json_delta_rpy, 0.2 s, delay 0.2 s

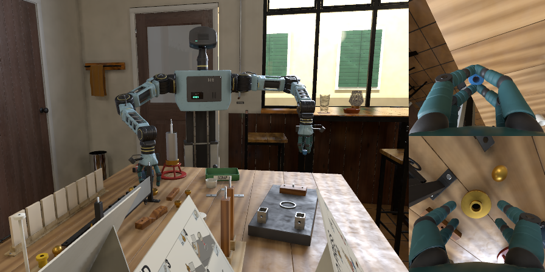R 514 -303 56, 0 0 -100, -84 -55 0, 69, tips 19 -43 131, 19 43 131, -19 43 131, -19 -43 131. L 400 476 142, 0 0 -100, 80 -60 0, 0, tips 19 0 129, 19 -6 129, -19 -3 129, -19 4 129. Base. Camera 1897 -224 514, -98 12 -18, 13 99 -1

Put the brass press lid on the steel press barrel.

{"right": {"position": {"x": 0.0, "y": 0.2, "z": -13.5}, "grip": 0.52, "thumb": {"thumb_x": 0.0, "thumb_y": 3.1, "thumb_z": 0.0}, "index": {"index_x": 0.0, "index_y": -2.6, "index_z": 0.0}, "middle": {"middle_x": 0.0, "middle_y": -3.2, "middle_z": 0.0}, "ring": {"ring_x": 0.0, "ring_y": 2.2, "ring_z": 0.0}}, "left": {"thumb": {"thumb_x": -0.1, "thumb_y": 1.4, "thumb_z": 0.7}, "index": {"index_x": 0.0, "index_y": -1.5, "index_z": 1.2}, "middle": {"middle_x": 0.0, "middle_y": -1.6, "middle_z": 1.1}, "ring": {"ring_x": 0.0, "ring_y": 1.8, "ring_z": 1.4}}}
